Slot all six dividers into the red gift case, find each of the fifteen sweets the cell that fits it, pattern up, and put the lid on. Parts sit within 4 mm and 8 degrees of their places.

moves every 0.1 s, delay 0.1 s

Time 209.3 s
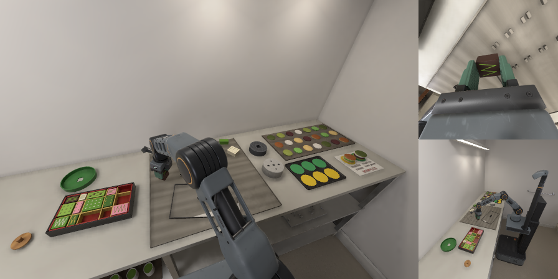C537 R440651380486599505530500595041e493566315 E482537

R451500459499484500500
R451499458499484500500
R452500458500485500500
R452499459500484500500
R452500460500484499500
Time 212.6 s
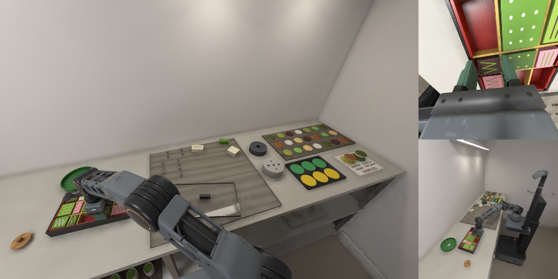C537 R389661339487599497477500597047e466584302 E482537

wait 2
R502493503
R506486507500498500500
R514485516503486499500
R522490524506471498500
R528494531509461498500
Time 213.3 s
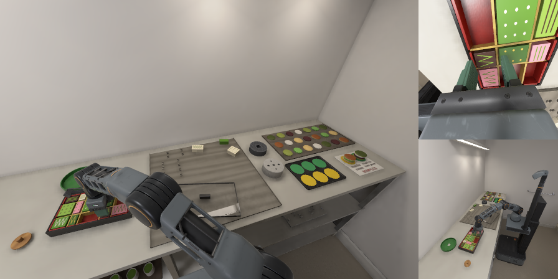C537 R391657343488599498469498595047e468582303 E482537

R530497533510456498500
R531498535511454497500
R532498537511454496500
R533498538510454495500
R534497539509454494500
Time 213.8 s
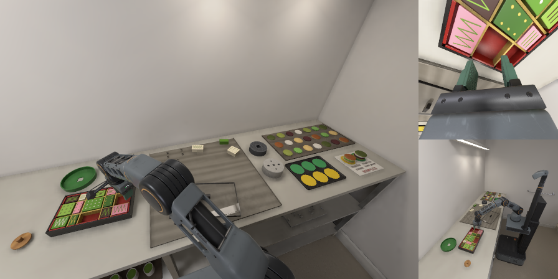C537 R407655359491599507412489546047e475575308 E482537

R533498539510454493500
R533497538510454493500
R533497538509454491500
R534498538509454490500
R533498538509454489500
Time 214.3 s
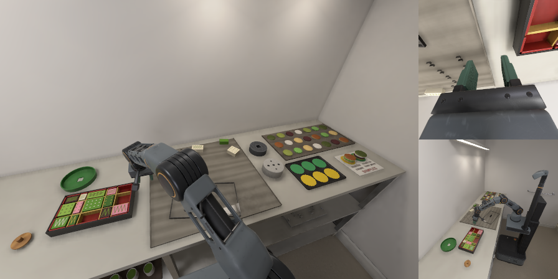C537 R425653379494598517406500466047e483573314 E482537

R533497537509454489500
R533497538508455488500
R533498538508456487500
R533498538508457486500
R532497537508458485500
